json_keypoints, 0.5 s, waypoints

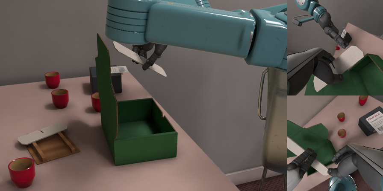R 516 41 195, -68 59 -43, 64 19 -75, 26, tips 15 27 124, 21 67 125, 4 67 125. L 496 133 212, 32 44 -84, -89 44 -11, 33, tips 15 -22 124, 21 -71 125, 4 -67 124. Base. Camera -68 933 525, 53 -75 -39, -82 -57 0
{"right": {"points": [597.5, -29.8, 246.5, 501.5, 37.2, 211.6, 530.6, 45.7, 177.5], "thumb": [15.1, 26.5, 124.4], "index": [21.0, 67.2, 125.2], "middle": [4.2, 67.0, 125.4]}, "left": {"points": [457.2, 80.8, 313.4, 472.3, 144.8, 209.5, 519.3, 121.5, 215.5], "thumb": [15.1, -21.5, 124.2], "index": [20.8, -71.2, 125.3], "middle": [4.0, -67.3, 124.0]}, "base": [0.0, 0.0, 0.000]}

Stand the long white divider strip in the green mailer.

{"right": {"points": [595.6, -27.3, 240.6, 499.3, 40.0, 207.7, 527.2, 49.0, 174.4], "thumb": [15.1, 28.1, 124.4], "index": [21.0, 66.2, 125.2], "middle": [4.2, 65.5, 125.4]}, "left": {"points": [459.3, 83.8, 300.9, 481.8, 141.2, 196.2, 514.7, 124.4, 200.7], "thumb": [15.8, -31.8, 122.2], "index": [20.5, -63.7, 124.3], "middle": [4.0, -67.4, 123.9]}}
